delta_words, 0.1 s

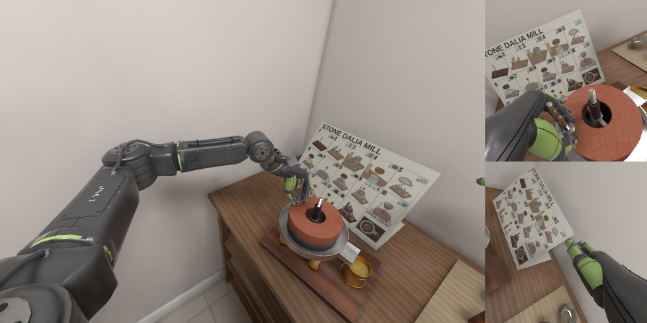R 475 297 216, 0 100 -1, 39 1 92, 30, tips 56 104 74, 27 144 96, 4 154 102, -18 145 97, -40 123 85. L 166 444 421, 16 95 -27, -85 -1 -53, 15, tips 17 -32 124, 24 -62 125, 6 -64 124, -10 -41 58, -21 -40 53. Base. Head 28 36. Camera 624, 0 58 81, 100 0 0

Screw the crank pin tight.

R right 0 tipaway 0 close 1t500500501i500500500m500500499r500500500l500500500 L right 1 away 1 cw 20 close 15t501472488i497515495m500515494r500500499l500499499 B500500500
